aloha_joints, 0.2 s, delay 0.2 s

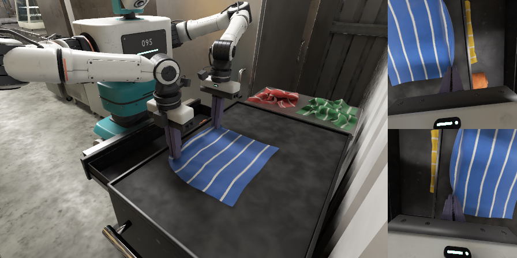R joints 106 45 -107 112 -80 77 -25, 425 -171 981, 1 8 -100, 100 -2 1, 3. L joints 109 22 -110 102 -74 70 -17, 428 46 981, 1 -8 -100, -100 3 -1, 3. Torso joints 401. Base. Camera 780 -538 1382, -52 67 -53, 79 61 0
[1.906, 0.382, -1.928, 1.777, -1.291, 1.220, -0.304, 0.02, 1.846, 0.794, -1.864, 1.947, -1.398, 1.340, -0.441, 0.02, 0.401, 0.000, 0.000, 0.000]

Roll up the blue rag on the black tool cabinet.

[1.863, 0.384, -1.895, 1.687, -1.157, 1.305, -0.373, 0.04, 1.816, 0.760, -1.841, 1.838, -1.261, 1.414, -0.537, 0.04, 0.401, 0.000, 0.000, 0.000]
